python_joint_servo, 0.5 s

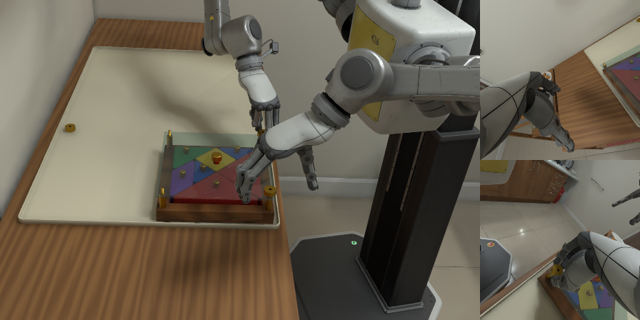R joints 114 45 -121 124 -37 13 126, 379 37 94, 0 0 -100, -20 98 0, 22, tips 15 30 134, 26 68 135, 6 69 135, -11 46 60. L joints 50 121 -44 141 84 -50 53, 473 423 234, 0 0 -100, -100 0 0, 104, tips 9 10 133, 25 -112 135, 6 -113 135, -11 -113 131. Torso joints 627. Base. Camera 749 1144 810, -23 -79 -57, -97 24 6
right.servo_j([1.995, 0.785, -2.114, 2.156, -0.647, 0.220, 2.194])
right.gripper.move(0.022)
right.move_thumb(0.015, 0.030, 0.134)
right.move_index(0.026, 0.068, 0.135)
right.move_middle(0.006, 0.069, 0.135)
right.move_ring(-0.011, 0.046, 0.060)
left.servo_j([0.866, 2.112, -0.763, 2.460, 1.471, -0.865, 0.923])
left.gripper.move(0.104)
left.move_thumb(0.009, 0.010, 0.133)
left.move_index(0.025, -0.112, 0.135)
left.move_middle(0.006, -0.113, 0.135)
left.move_ring(-0.011, -0.113, 0.131)
torso.move(0.627)
base.move(0.000, 0.000, 0.000)

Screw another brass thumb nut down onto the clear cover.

right.servo_j([1.997, 0.786, -2.113, 2.156, -0.644, 0.222, 2.195])
right.gripper.move(0.035)
right.move_thumb(0.014, 0.024, 0.134)
right.move_index(0.025, 0.076, 0.135)
right.move_middle(0.006, 0.075, 0.135)
right.move_ring(-0.011, 0.043, 0.069)
left.servo_j([0.866, 2.112, -0.764, 2.461, 1.471, -0.864, 0.924])
